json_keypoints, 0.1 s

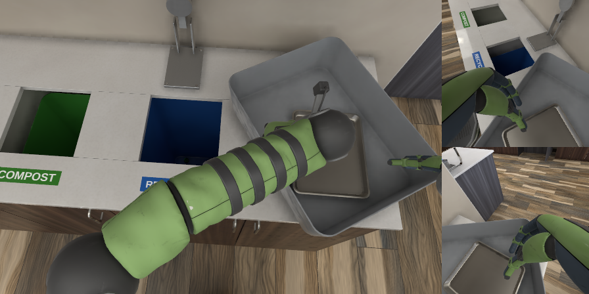R 643 -391 1143, 44 36 -82, 20 -93 -30, 30, tips 15 19 147, 23 63 143, 6 64 144. L 695 -153 1143, 36 -45 -81, -15 -89 43, 29, tips 15 -19 147, 23 -63 143, 6 -63 144. Camera 363 7 1792, 41 2 -91, 7 -100 1
{"right": {"points": [590.2, -434.5, 1241.4, 637.9, -367.6, 1150.5, 648.0, -413.9, 1135.3], "thumb": [15.1, 18.8, 146.7], "index": [22.5, 63.1, 143.4], "middle": [5.9, 64.0, 144.1]}, "left": {"points": [652.0, -98.5, 1240.6, 691.6, -174.9, 1153.4, 698.9, -131.2, 1132.3], "thumb": [15.3, -19.3, 146.6], "index": [23.0, -63.5, 143.4], "middle": [6.2, -63.3, 143.7]}}

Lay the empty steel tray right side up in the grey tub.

{"right": {"points": [583.8, -433.0, 1241.6, 631.6, -366.0, 1150.8, 642.2, -412.7, 1135.7], "thumb": [15.1, 18.4, 146.7], "index": [22.5, 63.8, 143.5], "middle": [5.8, 63.9, 144.2]}, "left": {"points": [647.4, -94.7, 1241.5, 686.6, -171.2, 1154.3, 693.9, -127.6, 1133.1], "thumb": [15.2, -18.2, 146.2], "index": [23.0, -63.4, 143.4], "middle": [6.2, -63.6, 143.7]}}
